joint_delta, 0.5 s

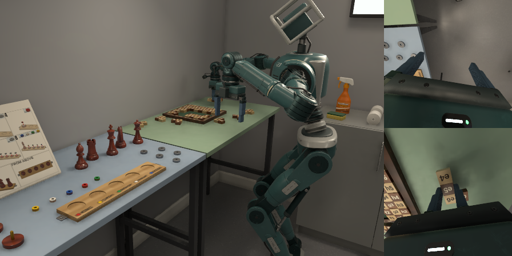R joints 89 52 -102 51 -83 80 4, 549 -492 856, 0 0 -100, -10 -99 0, 28. L joints 119 102 -93 125 -80 114 -95, 266 438 1013, 0 1 -100, -86 50 0, 110. Torso joints 344. Base. Camera 23 1690 1373, 28 -91 -31, -95 -30 2

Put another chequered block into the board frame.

R509455522563475521094489 B500500500
